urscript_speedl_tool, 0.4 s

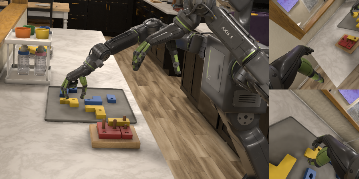R -211 585 1861, -1 100 0, -98 -1 -21, 49, tips 15 15 124, 24 79 125, 6 79 125, -10 40 66, -21 39 60. L 90 290 1258, 0 100 0, 99 0 -14, 96, tips 15 12 123, 21 -106 124, 4 -106 125, -13 -107 122, -28 -104 102. Base. Camera 1555, 2 28 96, 100 -9 0

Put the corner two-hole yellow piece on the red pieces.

speedl(in_tool([-0.003, -0.001, 0.058, -0.01, 0.01, 0.00]), a=5) # right
rq_move(127) # right
set_thumb([0.000, 0.000, 0.000]) # right
set_index([0.000, 0.000, 0.000]) # right
set_middle([0.000, 0.000, 0.000]) # right
set_ring([0.000, 0.000, 0.000]) # right
set_little([0.000, 0.000, 0.000]) # right
speedl(in_tool([0.000, 0.000, 0.000, 0.00, 0.00, 0.00]), a=5) # left
rq_move(0) # left
set_thumb([0.000, 0.000, 0.000]) # left
set_index([0.000, 0.000, 0.000]) # left
set_middle([0.000, 0.000, 0.000]) # left
set_ring([0.000, 0.000, 0.000]) # left
set_little([0.000, 0.000, 0.000]) # left
set_base([0.000, 0.000, 0.000])
